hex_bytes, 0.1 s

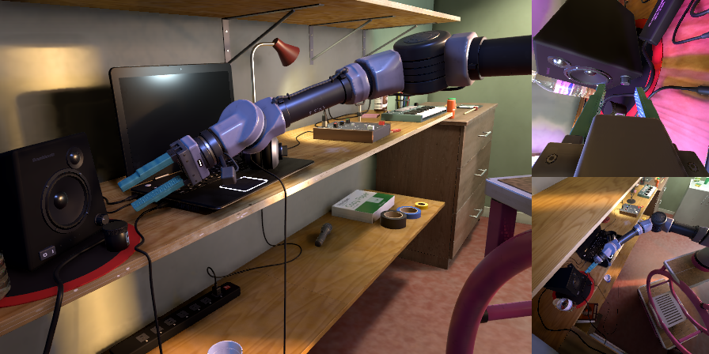R -243 210 655, -82 38 -43, 14 86 50, 44. Camera 1194, -1 28 96, 100 5 0

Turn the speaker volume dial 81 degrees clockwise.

8127937538067EF7F5014
